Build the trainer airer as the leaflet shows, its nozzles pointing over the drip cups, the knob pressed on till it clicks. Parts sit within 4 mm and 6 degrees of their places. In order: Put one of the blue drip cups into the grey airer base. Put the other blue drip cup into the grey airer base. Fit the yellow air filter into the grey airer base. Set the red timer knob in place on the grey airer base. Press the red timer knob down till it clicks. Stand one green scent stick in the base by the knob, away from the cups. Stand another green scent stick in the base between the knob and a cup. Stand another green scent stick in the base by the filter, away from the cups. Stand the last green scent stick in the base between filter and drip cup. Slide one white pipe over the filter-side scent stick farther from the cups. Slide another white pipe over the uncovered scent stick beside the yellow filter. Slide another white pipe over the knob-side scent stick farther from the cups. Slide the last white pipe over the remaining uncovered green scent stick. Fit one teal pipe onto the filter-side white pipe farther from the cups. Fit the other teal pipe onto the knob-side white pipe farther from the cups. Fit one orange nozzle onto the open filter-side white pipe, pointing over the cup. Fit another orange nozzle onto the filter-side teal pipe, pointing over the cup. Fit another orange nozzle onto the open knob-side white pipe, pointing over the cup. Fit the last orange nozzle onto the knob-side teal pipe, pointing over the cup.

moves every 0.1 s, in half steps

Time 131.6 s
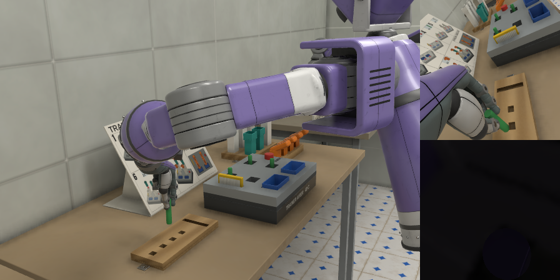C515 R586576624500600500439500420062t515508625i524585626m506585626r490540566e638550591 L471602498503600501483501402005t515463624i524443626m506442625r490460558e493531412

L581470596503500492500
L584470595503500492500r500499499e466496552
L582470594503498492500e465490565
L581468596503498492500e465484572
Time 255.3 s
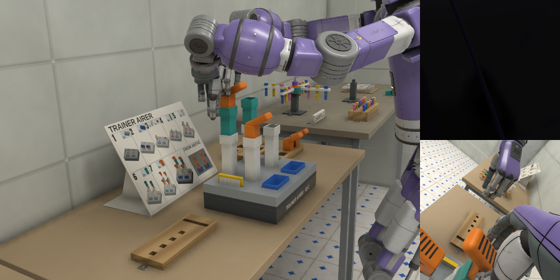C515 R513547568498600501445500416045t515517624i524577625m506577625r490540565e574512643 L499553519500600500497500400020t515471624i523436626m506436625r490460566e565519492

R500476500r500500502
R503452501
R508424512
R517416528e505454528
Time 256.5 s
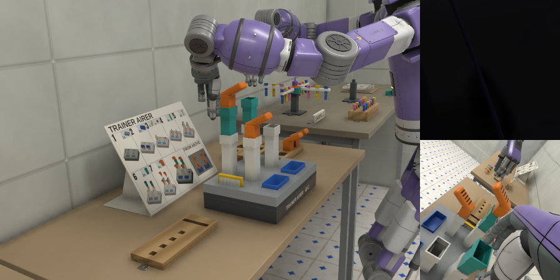C515 R537548610498600500445499416045t515517624i524577625m506576625r490540566e595516682 L499553519500600500497500400020t515471624i523436626m506436625r490460566e565520492

R562556604e597522575
R561556602e601516569
R562556604e607508561
R562554604
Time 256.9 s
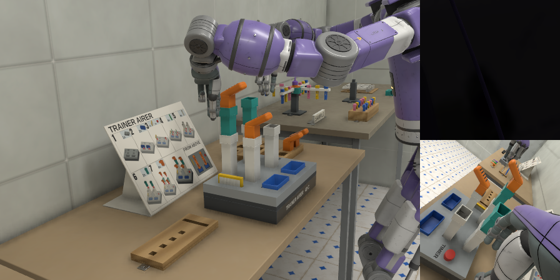C515 R550559631498600500446499416045t515517624i524577625m506576625r490540566e616520697 L499553519500600500497500400020t515471624i523436626m506436625r490460566e565520492

R563552606
R562556604
R562554604
R562556604501498497500
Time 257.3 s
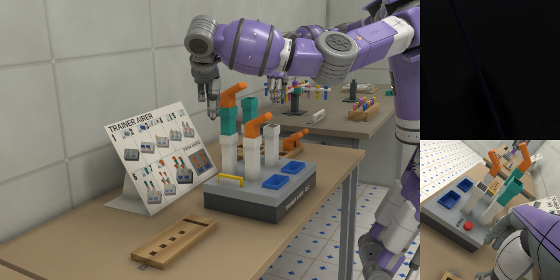C515 R563570652498600500446499416045t515517624i524577625m506576625r490540566e639517704 L499553519500600500497500400020t515471624i523436626m506436625r490460566e565520492

R558560599
R555566594499500498500
R542568575
R532568557
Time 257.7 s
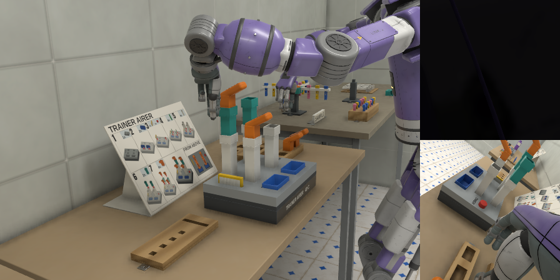C515 R573584670499600499446499416045t515517624i524577625m506576625r490540566e652513706 L499553519500600500497500400020t515471624i523436626m506436625r490460566e565519492

R523564539
R515558527
R510558518
R508558512
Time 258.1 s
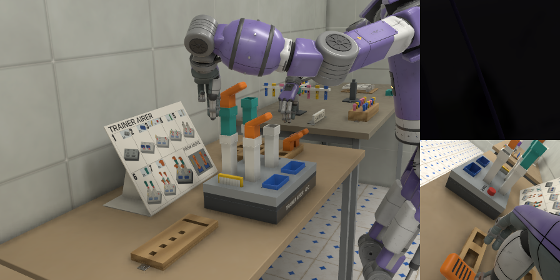C515 R577597675499600500446499416045t515517624i524577625m506576625r490540566e653516705 L499553519500600500497500400020t515471624i523436626m506436625r490460566e565519492

R507558508
R504560505
R501562502e479526494
R500560500
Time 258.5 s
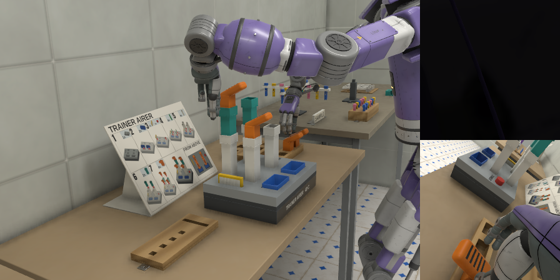C515 R577609676499600500446499416045t515517624i524577625m506576625r490540566e650521704 L499553519500600500497500400020t515471624i523436626m506436625r490460566e565519492

R498552501
R500546500
R500526500
R500510500
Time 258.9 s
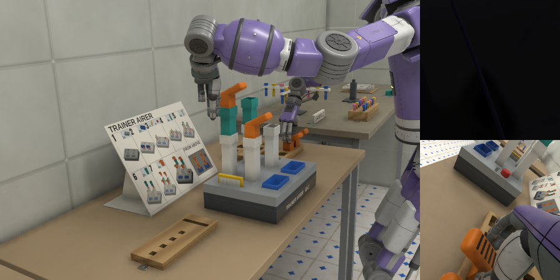C515 R577617676499600500446499416045t515517624i524577625m506576625r490540566e647526703 L499553519500600500497500400020t515471624i523436626m506436625r490460566e565519492

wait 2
Rt500505500i500495500m500495500
hold
Rt500505500i500495500m500495500
Rt500504500i500495500m500495500
